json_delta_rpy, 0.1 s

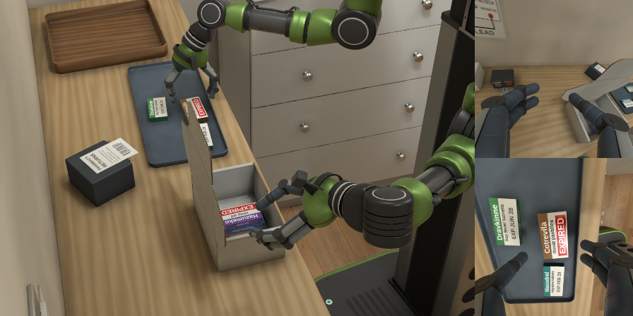R 416 -463 72, 0 0 -100, -99 12 0, 80, tips 0 -49 145, 12 48 147, -12 48 146. L 541 216 274, 70 -48 -52, -47 -87 17, 45, tips 0 32 145, 12 -30 147, -12 -30 147. Base. Camera 914 980 1114, -30 -71 -64, -91 41 -2

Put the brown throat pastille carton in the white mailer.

{"right": {"position": {"x": -1.0, "y": -0.7, "z": -9.8}, "grip": 0.55, "thumb": {"thumb_x": 0.0, "thumb_y": 1.0, "thumb_z": 0.0}, "index": {"index_x": 0.0, "index_y": -1.0, "index_z": 0.0}}, "left": {"grip": 0.36}}
